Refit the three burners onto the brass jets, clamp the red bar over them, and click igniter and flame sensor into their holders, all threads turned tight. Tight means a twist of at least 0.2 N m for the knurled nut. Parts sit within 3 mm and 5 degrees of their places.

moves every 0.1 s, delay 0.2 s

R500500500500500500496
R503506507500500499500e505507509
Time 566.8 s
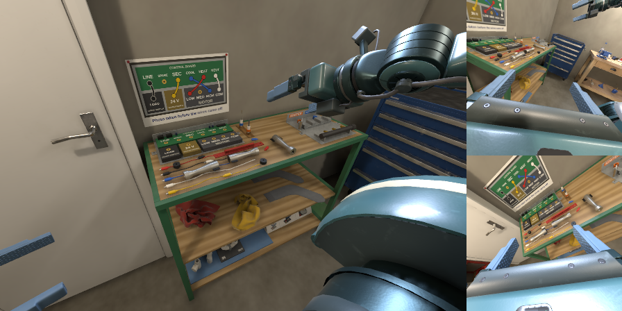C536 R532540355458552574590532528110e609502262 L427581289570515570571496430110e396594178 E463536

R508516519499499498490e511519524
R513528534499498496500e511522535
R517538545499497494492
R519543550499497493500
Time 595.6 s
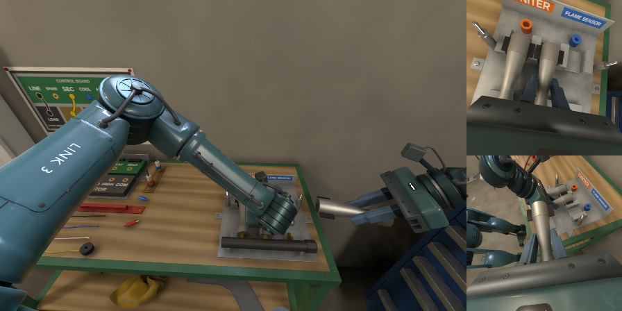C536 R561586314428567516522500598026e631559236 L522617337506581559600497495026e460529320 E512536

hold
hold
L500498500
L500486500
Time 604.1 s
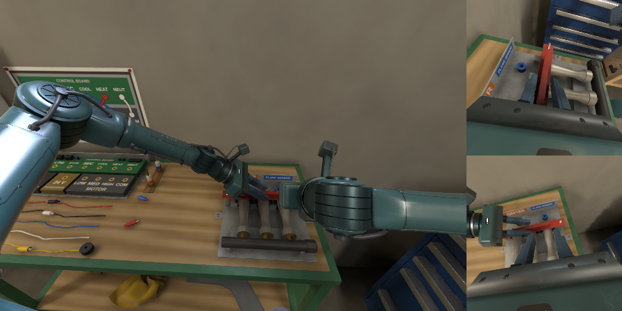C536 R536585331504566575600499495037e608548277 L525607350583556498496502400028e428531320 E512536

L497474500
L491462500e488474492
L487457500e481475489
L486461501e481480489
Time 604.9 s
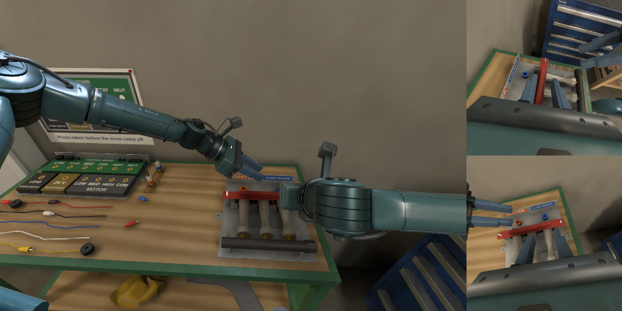C536 R536586331504566575600499495037e608548277 L519587351583556498496503400028e420519314 E512536

hold
hold
B500502502
L500500500 B500506505
B500511509
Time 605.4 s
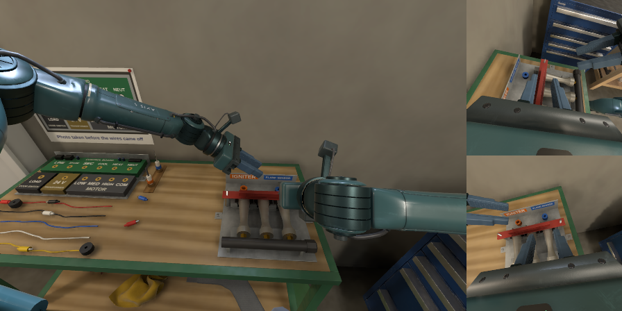C536 R536585331504566575600499495037e608548277 L519585351583556498496503400028e419518314 E512536

B501515513
B501519517
B501522520
B500526523
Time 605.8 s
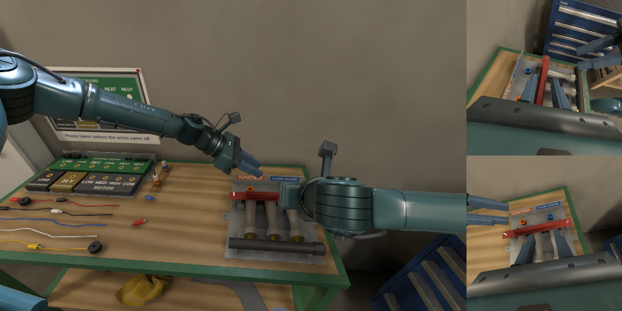C536 R536585331504566575600499495037e608548277 L519585351583556498496503400028e419518314 E512536

B500529525
B501532528
L500500500 B501534530
B501536532
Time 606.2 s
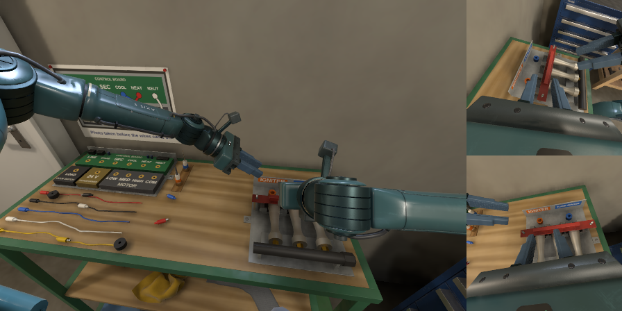C536 R536585331504566575600499495037e608548277 L519585351583556498496503400028e419518314 E512536

B500538533
B500539534
B500539535
B501539535
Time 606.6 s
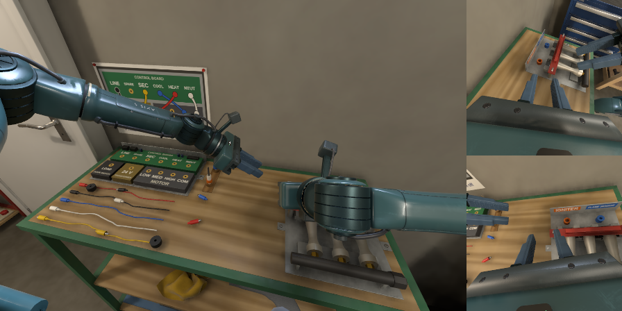C536 R536586331504566575600499495037e608548277 L519585350583556498496503400028e419518314 E512536

B501539534
B501538533
B500537532
B500535531
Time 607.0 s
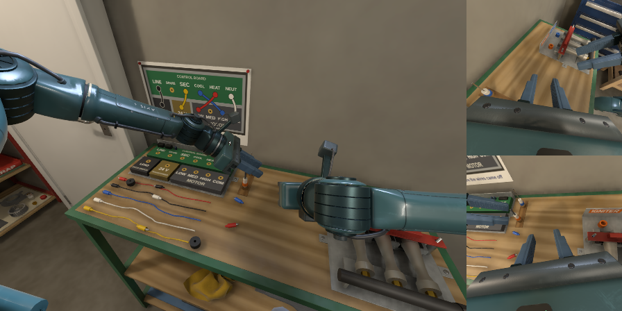C536 R536586331504566575600499495037e608548277 L519585350583556498496503400028e419518314 E512536

B500533529
B501529526
B501526523
B501523520
